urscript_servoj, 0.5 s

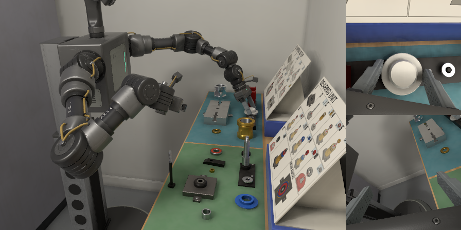R joints 33 64 -8 131 -66 37 -92, 371 -232 244, -3 91 -42, 95 -10 -28, 110. L joints 91 30 -110 73 -43 -5 -68, 726 240 39, 46 -19 -87, -38 -92 0, 67. Torso joints 738. Base. Camera 528 -1234 608, -13 92 -37, 99 12 -4
servoj([0.5796, 1.1155, -0.1370, 2.2821, -1.1547, 0.6533, -1.5987]) # right
rq_move(0) # right
servoj([1.5891, 0.5232, -1.9241, 1.2735, -0.7578, -0.0825, -1.1917]) # left
rq_move(99) # left
set_torso([0.738])
set_base([0.000, 0.000, 0.0000])

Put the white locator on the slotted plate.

servoj([0.5803, 1.1152, -0.1364, 2.2848, -1.1541, 0.6524, -1.5957]) # right
servoj([1.7045, 0.6375, -1.9151, 1.5540, -0.8511, -0.1516, -1.0626]) # left
rq_move(122) # left
